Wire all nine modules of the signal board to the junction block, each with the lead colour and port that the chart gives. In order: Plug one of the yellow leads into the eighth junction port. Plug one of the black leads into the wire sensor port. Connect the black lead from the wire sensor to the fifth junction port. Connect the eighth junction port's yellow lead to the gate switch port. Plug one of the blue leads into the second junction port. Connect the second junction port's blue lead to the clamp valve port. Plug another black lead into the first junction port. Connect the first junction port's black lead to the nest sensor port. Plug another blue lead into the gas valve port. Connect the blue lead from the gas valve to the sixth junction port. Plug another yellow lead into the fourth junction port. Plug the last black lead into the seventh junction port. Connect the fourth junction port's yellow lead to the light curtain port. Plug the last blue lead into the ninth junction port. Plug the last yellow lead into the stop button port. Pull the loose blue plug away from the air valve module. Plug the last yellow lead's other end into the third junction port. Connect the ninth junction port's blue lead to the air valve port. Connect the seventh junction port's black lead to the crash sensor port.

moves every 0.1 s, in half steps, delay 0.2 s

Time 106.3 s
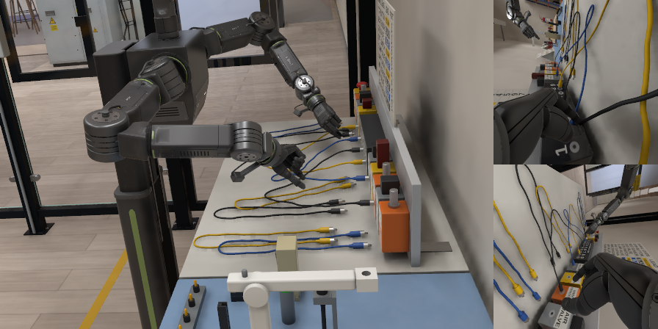C522 R517635557564576495511497599019t513517605i513562606m505537562r492534555l482532550e415591541 L559662699563577490512503599000t509469604i514456606m505462554r492464548l482465544e502581774

L500498500500494502500
L502500500501488506500
L504500500501480512500
L504500500502474518500
L504500500502470520500
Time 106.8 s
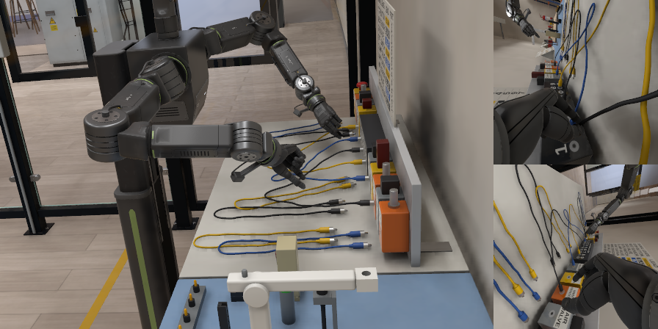C522 R517635557564576495511497599019t513517605i513562606m505537562r492534555l482532550e415591541 L559662699563577491510503599000t509469604i514456606m505462554r492464548l482466544e503580773

L504500502504470520500t504492498i502509497m500501501r500501501e528458459
L504500502504474518500
L502500502504480514500t504490497i502511496e514482478
L500500502501486508500t503492498i501508497
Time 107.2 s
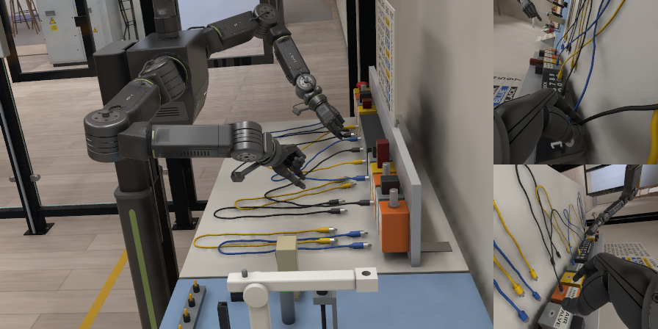C522 R517635557564576495511497599019t513517605i513562606m505537562r492534555l482532550e415591541 L560662699555584501494502600000t510469604i514456606m505462555r492464549l482466544e507573767

hold
L500498500
hold
L498498500
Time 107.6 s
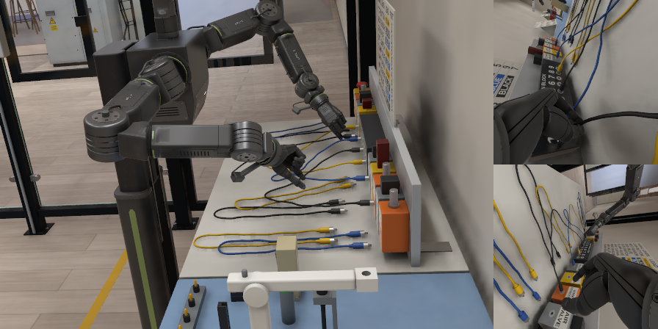C522 R517635557564576495511497599019t513517605i513562606m505537562r492534555l482532550e415591541 L560663699549587507485501599000t510468604i515456606m505463555r492465549l482466544e509571764

hold
hold
hold
hold
